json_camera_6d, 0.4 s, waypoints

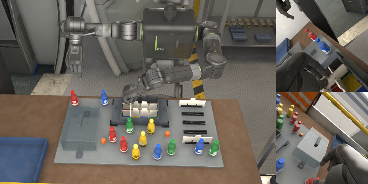R -268 -90 1284, 0 73 69, -3 69 -73, 20, tips 15 23 125, 15 71 125, 6 44 75, -10 40 66, -22 39 60. L -33 44 1316, -4 68 74, 98 17 -11, 0, tips 16 -41 125, 21 -56 126, 4 -54 125, -10 -40 66, -22 -39 59. Base. Camera 1087, 0 -69 -73
{"right": {"position": [-0.268, -0.090, 1.284], "rotation": [1.000, 0.022, -0.022, -0.031, 0.688, -0.725], "gripper": 0.020, "thumb": [0.015, 0.023, 0.125], "index": [0.015, 0.071, 0.125], "middle": [0.006, 0.044, 0.075], "ring": [-0.010, 0.040, 0.066], "little": [-0.022, 0.039, 0.060]}, "left": {"position": [-0.033, 0.044, 1.316], "rotation": [0.197, -0.717, 0.669, 0.980, 0.169, -0.107], "gripper": 0.000, "thumb": [0.016, -0.041, 0.125], "index": [0.021, -0.056, 0.126], "middle": [0.004, -0.054, 0.125], "ring": [-0.010, -0.040, 0.066], "little": [-0.022, -0.039, 0.059]}, "base": [0.000, 0.000, 0.000]}

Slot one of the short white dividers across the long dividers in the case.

{"right": {"position": [-0.267, -0.090, 1.284], "rotation": [1.000, 0.022, -0.022, -0.031, 0.688, -0.725], "gripper": 0.020, "thumb": [0.015, 0.022, 0.125], "index": [0.015, 0.072, 0.125], "middle": [0.006, 0.044, 0.075], "ring": [-0.010, 0.040, 0.066], "little": [-0.021, 0.039, 0.060]}, "left": {"position": [-0.033, 0.062, 1.334], "rotation": [0.197, -0.717, 0.669, 0.980, 0.169, -0.107], "gripper": 0.000, "thumb": [0.016, -0.049, 0.121], "index": [0.021, -0.052, 0.124], "middle": [0.004, -0.049, 0.122], "ring": [-0.010, -0.041, 0.066], "little": [-0.021, -0.039, 0.059]}, "base": [0.000, 0.000, 0.000]}
